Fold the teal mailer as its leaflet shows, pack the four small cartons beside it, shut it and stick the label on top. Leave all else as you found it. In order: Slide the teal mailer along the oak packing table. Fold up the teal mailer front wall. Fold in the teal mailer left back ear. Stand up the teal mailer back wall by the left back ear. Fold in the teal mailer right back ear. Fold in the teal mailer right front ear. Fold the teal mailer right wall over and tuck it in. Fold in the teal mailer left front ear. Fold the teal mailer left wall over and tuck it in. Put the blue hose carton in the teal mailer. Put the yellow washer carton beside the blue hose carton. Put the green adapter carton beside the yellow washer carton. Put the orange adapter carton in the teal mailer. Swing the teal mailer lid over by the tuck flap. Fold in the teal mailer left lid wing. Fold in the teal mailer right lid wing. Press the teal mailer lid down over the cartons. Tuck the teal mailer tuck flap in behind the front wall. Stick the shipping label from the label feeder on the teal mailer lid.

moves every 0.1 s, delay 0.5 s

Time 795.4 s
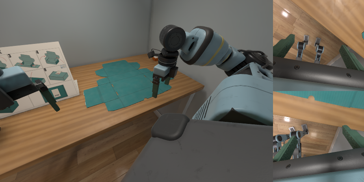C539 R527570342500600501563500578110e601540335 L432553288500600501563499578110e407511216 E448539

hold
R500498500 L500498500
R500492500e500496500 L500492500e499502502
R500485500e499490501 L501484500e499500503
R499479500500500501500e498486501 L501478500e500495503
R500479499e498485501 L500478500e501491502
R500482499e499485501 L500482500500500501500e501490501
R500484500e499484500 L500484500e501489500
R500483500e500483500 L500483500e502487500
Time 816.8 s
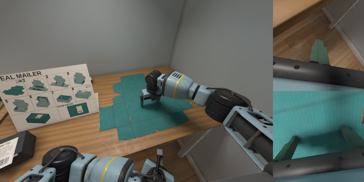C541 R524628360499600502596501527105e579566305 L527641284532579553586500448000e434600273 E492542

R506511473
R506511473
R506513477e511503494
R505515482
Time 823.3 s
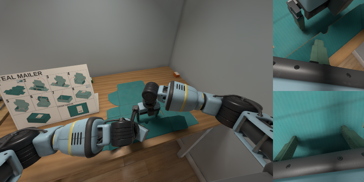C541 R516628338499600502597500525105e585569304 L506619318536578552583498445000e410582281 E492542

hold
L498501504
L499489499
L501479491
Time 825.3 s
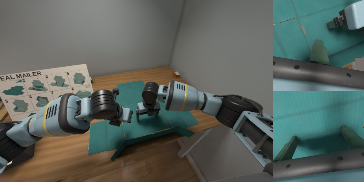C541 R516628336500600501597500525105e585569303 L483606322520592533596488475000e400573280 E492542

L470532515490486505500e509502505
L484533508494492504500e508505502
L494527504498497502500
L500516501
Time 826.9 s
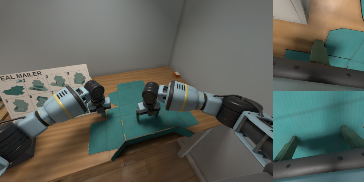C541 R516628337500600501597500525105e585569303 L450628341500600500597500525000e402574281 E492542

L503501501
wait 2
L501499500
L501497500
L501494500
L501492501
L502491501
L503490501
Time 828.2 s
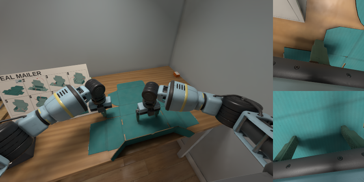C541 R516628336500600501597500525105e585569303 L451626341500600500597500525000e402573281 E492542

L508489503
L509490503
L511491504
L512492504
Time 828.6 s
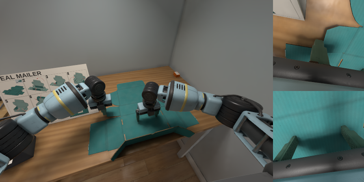C541 R516628337500600501597500525105e585569303 L452622341499600500597501525000e403572282 E492542

L514492505
L516494505501500498500
L520496506503500492500
L523498507504500485500e497505497
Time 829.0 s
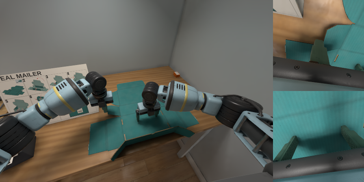C541 R516628337500600501597500525105e585569303 L454616342499600500597501525000e405569284 E492542

L523499508505500482500
L526503508505500481500
L528508509505500482500
L528511509505500482500
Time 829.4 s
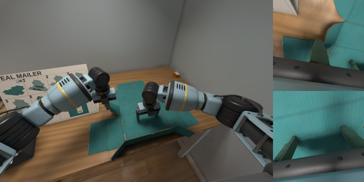C541 R516628337500600501597500525105e585569303 L460612343501600500597499525000e408569286 E492542

L526515508504500484500
L524517507504500486500
L519517506
L514516505501500497500
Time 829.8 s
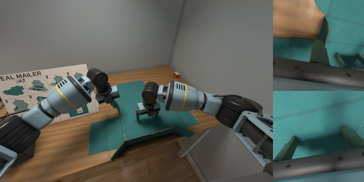C541 R516628337500600501597500525105e585569303 L471613346527596507593472524000e408574284 E492542

L509514503
L504514502
L502509501
L500504501
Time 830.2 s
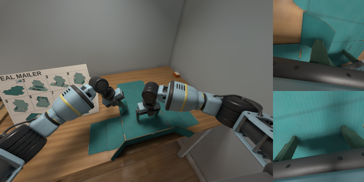C541 R516628337500600501597500525105e585569303 L481618349546588512585452522000e410581281 E492542

hold
hold
L496490500499500503500
L493477499498500507500
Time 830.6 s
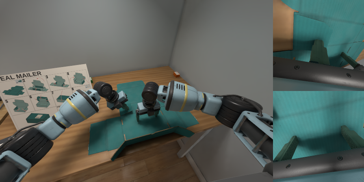C541 R516628337500600501597500525105e585569303 L486624350549586513584450521000e413584281 E492542

L490468499497500511500
L487467499495500516536e506467517
L482469507492500520500e518459522
L477474514490501522500e529456522
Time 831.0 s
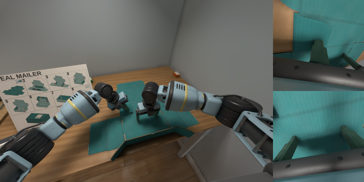C541 R516628337500600501597500525105e585569303 L485623350547587512585451522000e413583281 E492542

L475485512489501520500
L474496508491501517500
L483507504495500510500
L494513502498500504500
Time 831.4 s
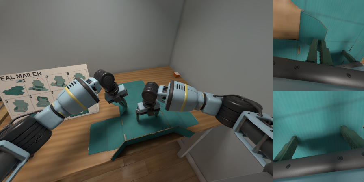C541 R516628337500600501597500525105e585569303 L479609350526596506593473524022e416569288 E492542

L500520501
L501523502500500500476
L501519501
L501511501
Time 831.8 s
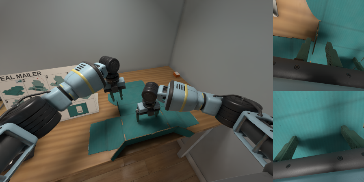C541 R516628337500600501597500525105e585569303 L470606354503600494597499525036e427559293 E492542

L500505501
hold
hold
L500501501
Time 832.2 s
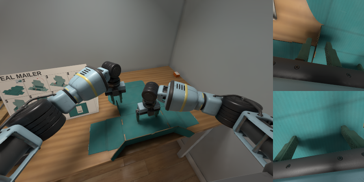C541 R516628336500600501597500525105e585569303 L470614354502600493597500525019e428563292 E492542

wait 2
L500501501500500500497
hold
L500500501500500500497
hold
L499500501500500500497
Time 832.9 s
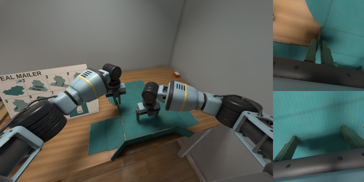C541 R516628337500600501597500525105e585569303 L470615354502600493597500525012e429563292 E492542

hold
L499499499
L500497497501500501506
L501494492502500501500
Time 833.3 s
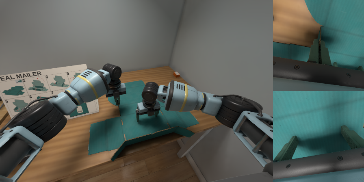C541 R516628336500600501597500525105e585569303 L471615354502600493597500525003e429563292 E492542

L503490488502500501500
L505489484502500501506
L507489480503501501500
L507491477504501500500
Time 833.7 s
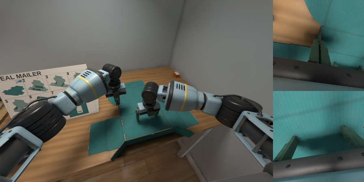C541 R516628336500600501597500525105e585569303 L471615353501600495597500525002e427564292 E492542

L508494474504501500500e482504494
L509498472504501501500e485504495
L510502471504502501500
L510508472503502501500
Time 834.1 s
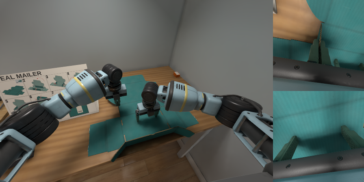C541 R516628336500600501597500526105e585569303 L472611347499600502597501526003e420565290 E492542

L509512473503501501500
L509516476503501501500
L507518479502502501500
L506519484502502500500
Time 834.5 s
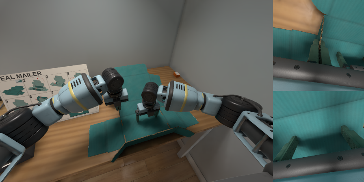C541 R516628336500600501596500527105e585569303 L474609336497599512597500526003e413568288 E492542

L505518488501501500500
L503519494500501500500
L501520500
L499522505
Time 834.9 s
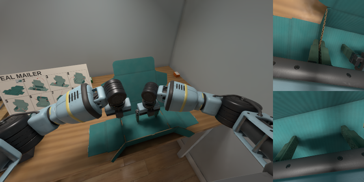C541 R516628336500600501596500527105e585569303 L477612328495598519596500526003e411571286 E492542

L498523509
L498523510
R502515497 L497524510e500505497
L497525509e500505497
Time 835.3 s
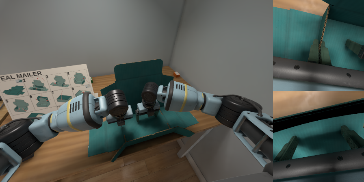C541 R516628336500600501596500527105e585569304 L478617323494597523597500526003e410575285 E492542

L498524507
L498523505
L498521504
L498519504
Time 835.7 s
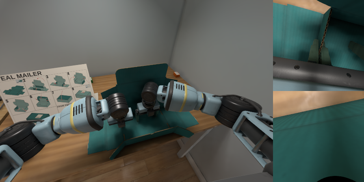C541 R516628337499600502597500525105e585569304 L478623325494597522597500525003e410577284 E492542

hold
hold
R509498499499499500460 L498516503498500500490
R519484501499500503460 L498516502
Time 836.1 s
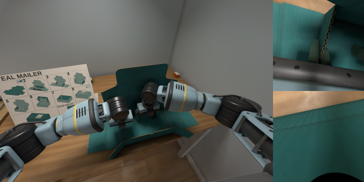C541 R515628337499600502597500525105e585569304 L478627325494597523597500525003e410579283 E492542

R530477508501501513460
R539482512503502522460
R547488515504503526460
R550490517504503526460
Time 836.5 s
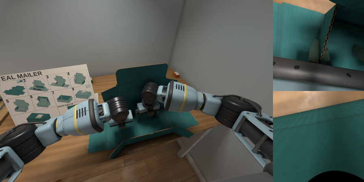C541 R517628336500600501597500525101e586569303 L478627325494597523597500525003e411579283 E492542

R549494521502504527460
R547497526500505529471
R546500530499505530500
R543502533499505530500e507512486
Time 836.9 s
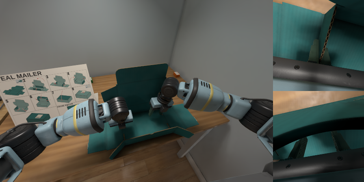C541 R533619340473596506594525523044e609568291 L478628325494597523597500525002e410579283 E492542

R532503535498504526500e492515502
R518502538498503519500
R496502537499501510500
R477504533
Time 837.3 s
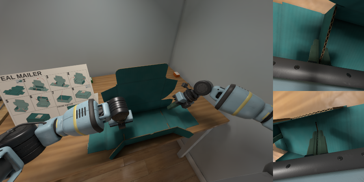C541 R554617349436576512577561519000e625569276 L478628325494597523597500525002e410579283 E492542

R463503518500500500500
R461503500
R481503484501502500500
R503502475502503500500
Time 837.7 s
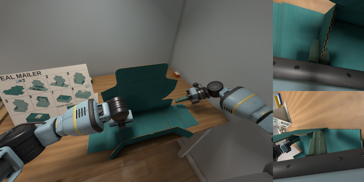C541 R564617362418555514557581515000e621574278 L478627325494597523597500525002e410579283 E492542

R512502469503503498500e534491469
R505502466504503495500
R495502465504503492500
R487502466505503490500
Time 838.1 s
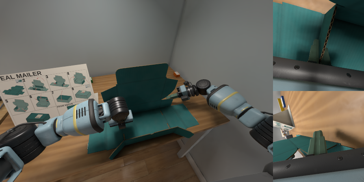C541 R551618365417554515556582515000e614578283 L478627325494597523597500525002e411579283 E492542

R479501471506502489500
R472501477505501489500
R466500485504500489500
R464500493504500488500
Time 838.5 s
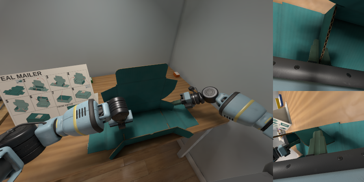C541 R552618351423559523563576516000e627573271 L478628325494597523597500525002e410579283 E492542

R465501502503500488500
R467501510503500488500
R472501515503500489500
R478501518503500491500e474503525
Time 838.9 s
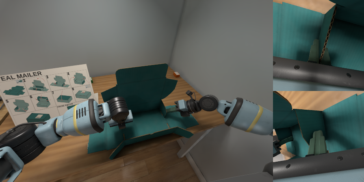C541 R541619341434569530575563520000e629569270 L478628325494597523597500525002e410579283 E492542

R485501518502500494500
R490501515
R495502509500500499500
hold
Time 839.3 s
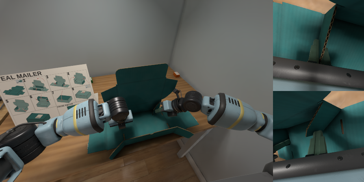C541 R527618343448578534585547522000e618573281 L478628325494597523597500525002e410579283 E492542

hold
hold
R505500494499500503500
R513501484498500507500
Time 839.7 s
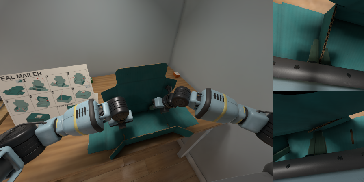C541 R523619348452581535588542523000e612573287 L478628326494597523597500526002e410579283 E492542

R527502481496500512500
R539502486495500515500
R544502498495499515500
R544502506495499512500
R540504497496499499500
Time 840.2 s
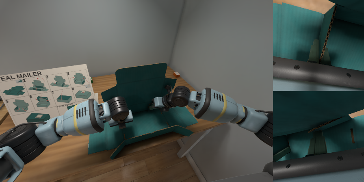C541 R524618346450580534587545523000e616573283 L478628325494597523596500526002e411579283 E492542

R535507481497498484500
R535509471497497475500
R539510468496496472500
R541510467496495471500
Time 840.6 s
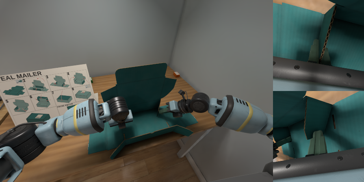C541 R540619341434570529575562521000e629569270 L478628326494597523596500526002e410579283 E492542

R540509467495495471500
R535508467495496472500
R527507465495496476500
R511506460496497486500
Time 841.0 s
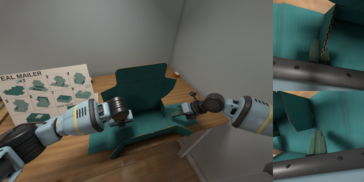C541 R554621334448582524585548520000e633563265 L478628326494597523597500526002e411579283 E492542

R495506456498499495500e504494492
R482505466e499501501
R472502482
R465500498
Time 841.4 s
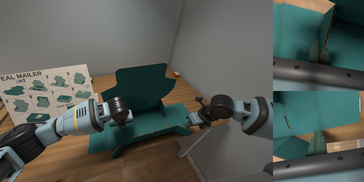C541 R571624318485598516596511524000e636559261 L478628326494597523597500526002e410579283 E492542

R467498512
R486498521
R506499525
R513498528
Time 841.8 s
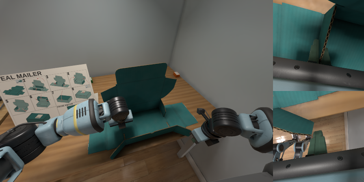C541 R570626302497599513597500526000e638557259 L478627326494597523597500526002e410579283 E492542

R509498531500500499500
R502498533
R496497533
R489497530
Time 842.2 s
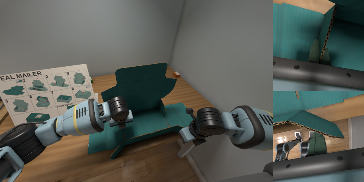C541 R559625304497599512597500526000e631564269 L478627325494597523597500526002e411579283 E492542

R483497527
R478497523e480504522
R474498518e478503522
R471499512
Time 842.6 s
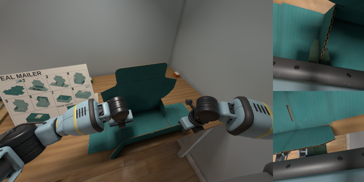C541 R563624318497599512597500526000e628564273 L478627325494597523597500526002e411579283 E492542

R469499506
R469500499
R470501492
R472502485
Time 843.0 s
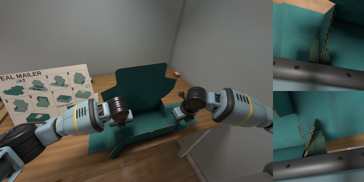C541 R555622329497599512597500526000e620567283 L478627325494597523597500526002e410579283 E492542

R476503480
R482504478
R488503478
R493503481
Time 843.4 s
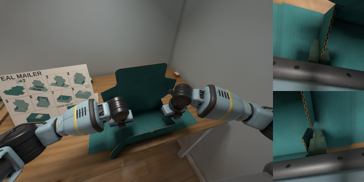C541 R542622330497599512597500525000e611570290 L478628326494597523597500526002e410579283 E492542

R497503485e502500499
R499502492
hold
hold
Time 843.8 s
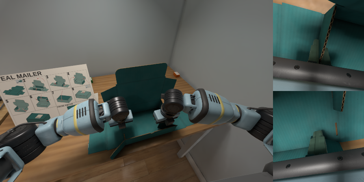C541 R533623321497599512597500525000e606573291 L478628326494597523597500526002e411579283 E492542

hold
R503500512
R508499525500499500500
R517498534
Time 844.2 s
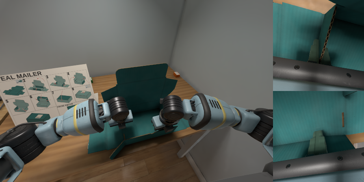C541 R531623316497599512597500525000e607573291 L478628325494597523597500525002e410579283 E492542

R527498534
R534499526
R539500517
R543502517498500499500
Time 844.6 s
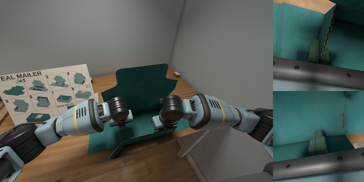C541 R532623319497599512597500525000e607572291 L478628326494597523597500525002e410579283 E492542

R546503522497500499500
R549504526496500499500e516489489
R551503526496500498500e512489492
R551503526496500498500e509491494
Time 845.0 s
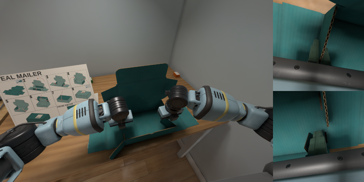C541 R542622329497599512597500526000e612570289 L478628325494597523597500525002e410579283 E492542

R550504526496500498500
R544507523496501499500
R535510518497501499500
R520516510498500499500
